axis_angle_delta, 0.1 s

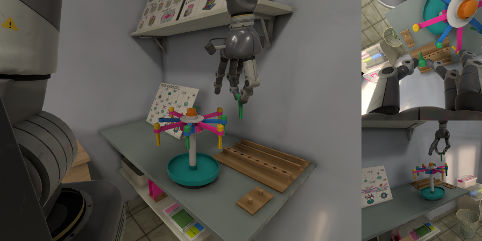R 344 -427 331, 7 -8 -99, 99 13 6, 14, tips 0 -19 175, 30 97 175, 0 18 177, -30 95 176. Base. Camera -177 -198 444, 94 -9 -33, -11 -99 -4

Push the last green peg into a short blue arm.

position: 1.4 5.2 2.3; rotation: 0.68 0.18 0.71 1.9; gripper: 0.0; thumb: 0.0 2.4 -1.2; index: 0.0 -0.3 0.1; middle: 0.0 -3.8 -2.1; ring: 0.0 0.0 0.0
base: 0.0 0.0 0.0
